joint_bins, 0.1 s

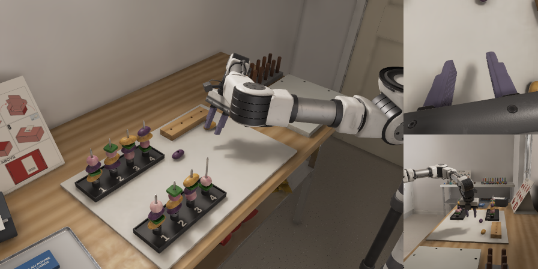R joints -37 97 100 106 -77 -98 41, 741 -36 916, 14 40 -90, 94 -34 -1, 39. Torso joints 672. Base. Camera 304 924 1643, 36 -73 -58, -88 -47 5

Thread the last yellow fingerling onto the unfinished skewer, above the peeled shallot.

140 126 128 117 131 129 131 91 128 128 128 128
